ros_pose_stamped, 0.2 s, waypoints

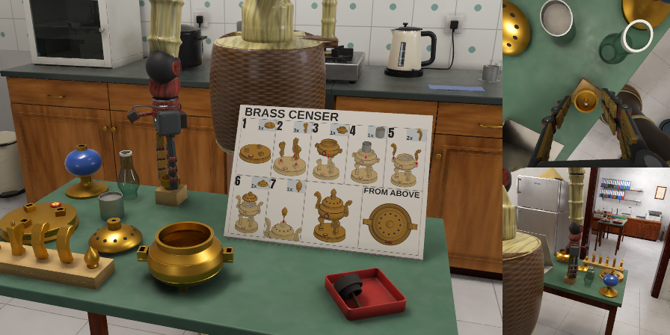R 477 -229 67, -1 0 -100, -92 -40 1, 65. Camera 1680 58 551, -93 -6 -35, -7 100 0
pose: {position: {x: 0.4772, y: -0.2289, z: 0.0671}, orientation: {x: 0.836, y: -0.548, z: -0.001, w: 0.003}}
gripper: {position: 0.0648}

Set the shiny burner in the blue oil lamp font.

gripper: {position: 0.0379}
